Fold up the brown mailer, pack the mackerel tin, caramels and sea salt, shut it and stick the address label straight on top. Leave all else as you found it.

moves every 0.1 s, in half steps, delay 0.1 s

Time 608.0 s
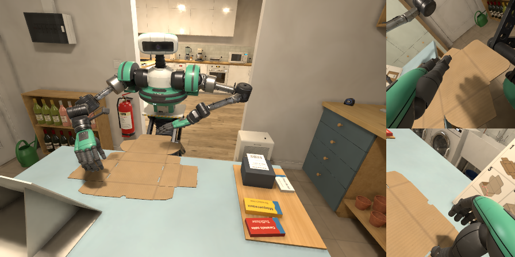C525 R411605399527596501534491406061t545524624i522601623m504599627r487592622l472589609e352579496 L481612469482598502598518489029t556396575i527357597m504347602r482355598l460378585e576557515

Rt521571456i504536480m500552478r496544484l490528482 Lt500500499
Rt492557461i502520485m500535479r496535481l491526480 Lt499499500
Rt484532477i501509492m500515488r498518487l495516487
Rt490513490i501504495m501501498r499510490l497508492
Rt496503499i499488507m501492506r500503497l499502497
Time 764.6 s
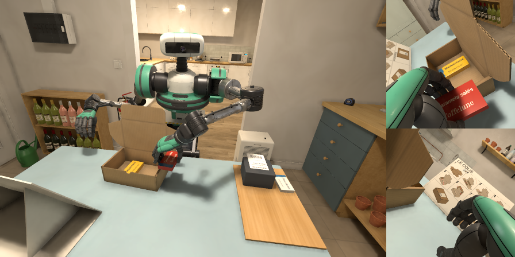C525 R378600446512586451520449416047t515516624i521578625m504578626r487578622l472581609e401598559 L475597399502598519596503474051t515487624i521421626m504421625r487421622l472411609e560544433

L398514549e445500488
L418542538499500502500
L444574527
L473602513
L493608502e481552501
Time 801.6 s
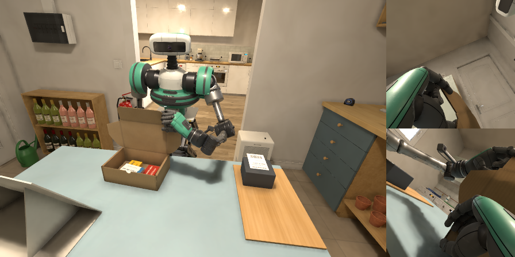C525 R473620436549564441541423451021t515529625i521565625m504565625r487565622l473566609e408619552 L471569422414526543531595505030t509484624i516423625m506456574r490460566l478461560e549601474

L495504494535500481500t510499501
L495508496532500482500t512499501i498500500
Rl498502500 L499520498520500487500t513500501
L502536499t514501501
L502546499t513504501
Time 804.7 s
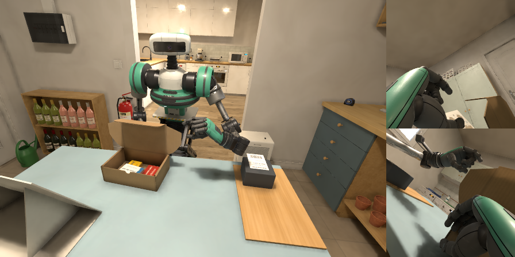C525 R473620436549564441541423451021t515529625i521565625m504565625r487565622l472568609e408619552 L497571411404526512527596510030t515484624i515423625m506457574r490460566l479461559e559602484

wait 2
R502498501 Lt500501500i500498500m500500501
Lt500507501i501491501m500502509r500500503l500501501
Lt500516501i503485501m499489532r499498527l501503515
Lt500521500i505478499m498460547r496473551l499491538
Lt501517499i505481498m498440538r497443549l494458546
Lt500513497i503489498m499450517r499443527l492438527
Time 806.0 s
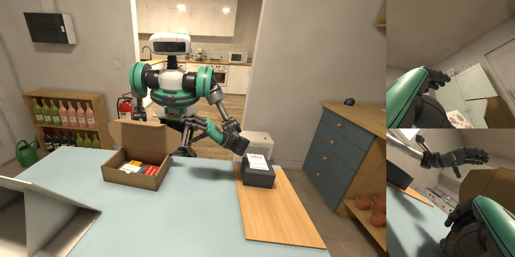C525 R474620436549564441541423451021t515529625i521565625m504565625r487565622l472568609e408619552 L497571411404526512527596510096t515512623i521394624m504394625r488394621l472399604e559602484

R444482548t500487500i500512500m500512500r500511500l500512500 L505502506503492488500t500484501i500512501m500512500r500513500l500511504
R436478548t500484500i500516500m500515500r500512500l501513500 L504502507501492488500t500489500i500508499m500512500r500513500
R441480531502498501500i500511500r500512500 L503500505500494492500t500489500i500508499m500512500r500512500l500504500
R446482520l500505500e451480519 L504502501502496492500t500495500i500509500m500511500r500505500l500500499
R447484516l499504500e451476517 L504504499502496492500t500495500i500505500m500505500r500505500l499499499
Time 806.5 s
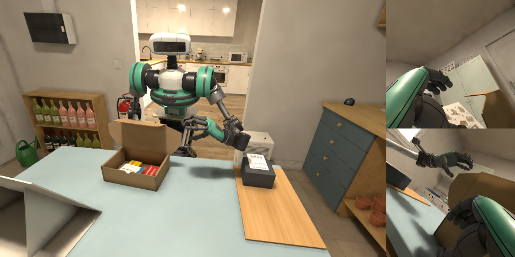C525 R460615445549565442542424451055t515512625i521582625m504582625r487581622l473582609e393613561 L498572412406533507534593514066t515492625i521412625m504411625r488412621l473416611e564601487

R447484516499498502500e449472516 L504502501500496494500t500499500i500501500m499500500r500504500l499498498
R447482518l500501500e449470516 L503500505500496494500t500493500i500503500m500501500
R446482520500498500500e455468520 L501502504502494492500t500499500i500501500m500501500l500496498
R447484518e462468522 L501502502502494492500t500493500i500505500m500503500l500498499
R445482515502498501500e469470520 L503500503500496494500t500502500i500501500
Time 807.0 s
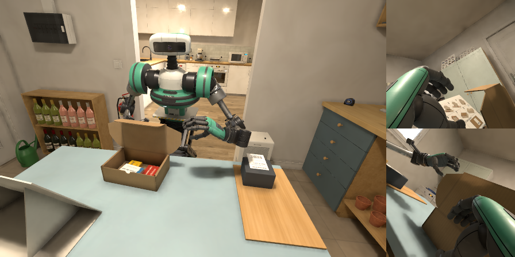C525 R445611450550565443543424451057t515511625i521582625m504582625r487584622l473586609e380605567 L499573412408540504540590517056t515487625i521417625m504416625r488416621l473414609e567600490

R446482513502496501500 L503502503502496494500m500501500
R447480511502496501500 L503502503502494492500i500498500
R447480511501496502500 L503502503500494492500i500499500
R447478511501494502500 L501502502500496492500
R447476511502494501500 L501502502502496492500
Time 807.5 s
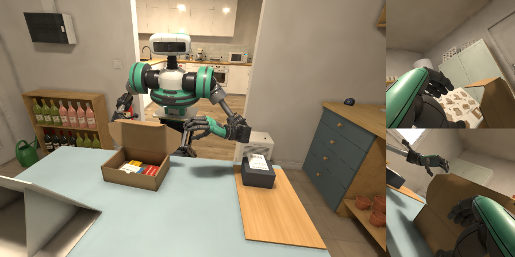C525 R430606453551567445546425452057t515511625i521582625m504582625r487584622l473586609e375599571 L500574413411546500545587519057t515489625i521417625m504417625r488416621l473414609e570599492

R447476509502494501500 L501502502502496492500
R447478509501494502500 L501500502502496494500
R448478508501494502500 L501500502502496494500
R448476508502494501500 L501502504502494492500
R445476509502494501500 L501502504500494492500
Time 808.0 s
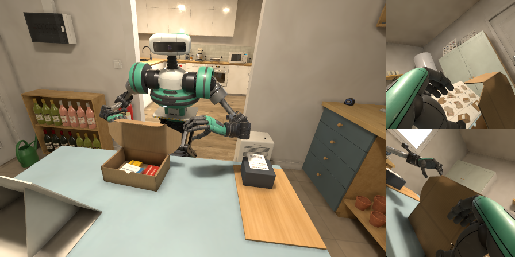C525 R416599456553568449549427453057t515511625i521582625m504582625r487584622l473586609e373596572 L500575413414552497550584523057t515489625i521417625m504417625r488416621l473414609e573597494

R445476509502494501500 L499500504502496492500
R434466497502494499500e471486479 L498500506503494490500
R418452480506492495500e454480457 L496502507503492488500
R428452468505494491500e455482447 L493502508503494488500
R451460462503496490500 L492500506503496490500
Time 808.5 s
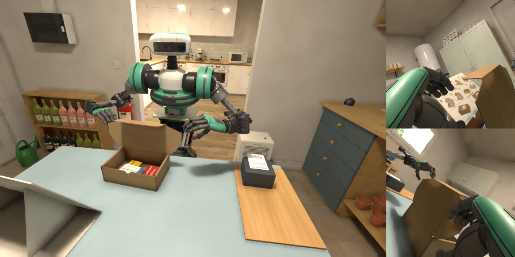C525 R398589455558568454551427455057t515511625i521582625m504582625r487584622l473586609e365593565 L500576415420560494556578528057t515489625i521417625m504417625r488416621l473414609e578593497

R466468461505498491500 L494500507504496493500
R470466460505500491500 L494500507504496493500
R485460452509500490500 L485498510505494491500
R504454443515502490500 L474496517507494490500e524470503
R529464457516504496500 L474496517507496490500
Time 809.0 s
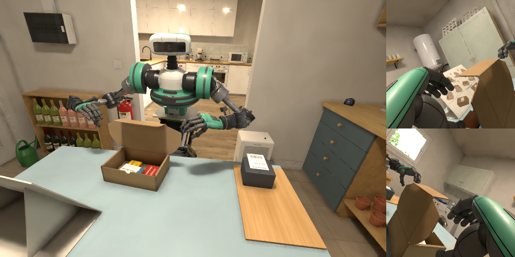C525 R391579443565565460545425450057t515511625i521582625m504582625r487584622l473586609e356587550 L497576417425566493561572534057t515489625i521417625m504417625r488416621l473414609e582588497

R549482481514506502500e478464491 L480496513506496493500
R561492497513508506500e480462505 L482496511506496495500
R560496501513506506500e480462505 L482496511506498495500
R542498500508504502500 L487498509503498497500
R519498499502502501500
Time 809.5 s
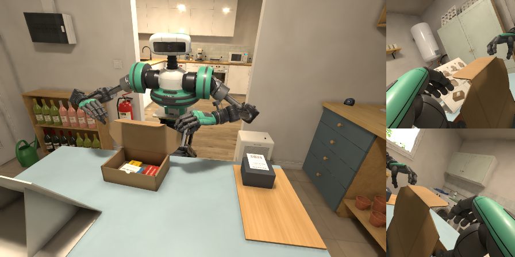C525 R404575439561571466544434439057t515511625i521582625m504583625r487584622l473586609e351578548 L491575420430571495564566540057t515489625i521417625m504417625r488416621l473414609e585583497

hold
L500498500
L500498500500502500500
R516504496502496501500 L482502503501506498500
R536510490502490501500 L463510506502510499500
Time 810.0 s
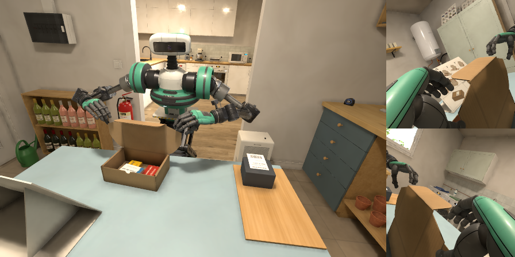C525 R405575439561572466543434439057t515511625i521582625m504582625r487584622l473586609e350578548 L491575420430572496564565540057t515489625i521417625m504417625r488416621l473414609e585582495

R539522487502484499500 L459522505504516499500
R535532487502478499500 L464532502504522501500
R523526494496474501500 L476526505496526501500
R512512501489472503500 L488512507487528502500
R509504505486474504500 L496504507482526503500
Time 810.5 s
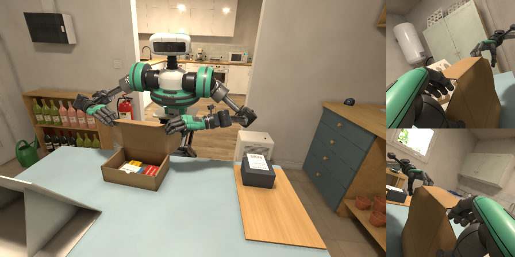C525 R414582437566572478555434448057t515511625i521582625m504582625r487584622l473586609e354585537 L482581422431572508571565527057t515489625i521417625m504417625r488416621l473414609e577589487

R507502504484474506500 L496502507483526501500
R507504504482474505500 L496504507483526501500
R507504506482476505500 L496504507482524503500
R508504509480478505500 L495504509480524505500t499500500
R508506509478478504500m500501500 L495504509477522506500
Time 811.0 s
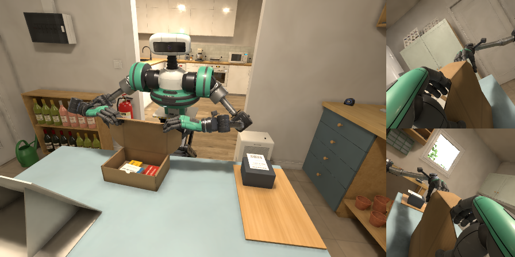C525 R416582439567572482567431474057t516510625i521583625m504582625r487584622l473586609e358589529 L481582424431572513572569498057t516489625i521418625m504417625r488416621l473414609e570592482

R510508507478478504500e510508480 L495504511477522508500i500499500
R510508507478478504500m501502500e508504479 L495506511477522506500
R511508505479476502500t497501499 L493508508479524506500t497500500
R512508503480476498500m501502500 L491508508481526509500
R510510501480474496500t496501500i501500501 L490510505482526511500t496499499i501499500m501498500
